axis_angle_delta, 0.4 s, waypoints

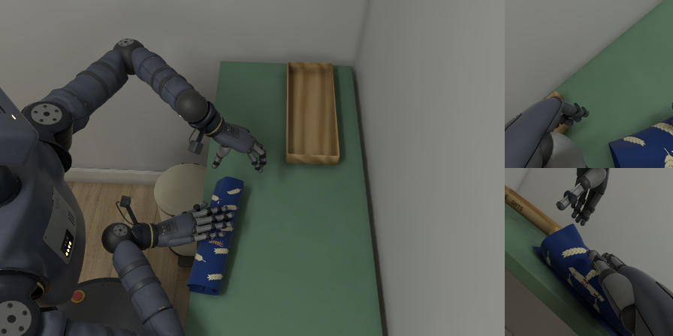R 388 100 5, 51 17 -84, 83 14 53, 31, tips 56 104 75, 27 144 96, 5 155 100, -17 145 97, -40 125 82. L 495 227 112, 0 0 -100, -99 14 0, 96, tips 15 12 123, 21 -105 125, 4 -106 125, -13 -107 122, -29 -105 102. Base. Camera 454 -542 1107, 6 61 -79, 100 -9 1

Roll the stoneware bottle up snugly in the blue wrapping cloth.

right position: -0.5 0.1 -0.5; rotation: 0.59 0.78 -0.21 0.2; gripper: 2.9; thumb: -0.1 0.0 0.0; index: 0.0 -0.1 0.2; middle: -0.1 -0.1 0.0; ring: 0.0 -0.1 0.0; little: 0.0 -0.2 0.4
left position: 0.0 0.0 0.0; thumb: 0.0 0.0 0.0; index: 0.0 -0.2 0.0; middle: 0.0 0.0 0.0; ring: 0.0 0.0 0.0; little: 0.0 0.1 0.1
base: 0.0 0.0 0.0
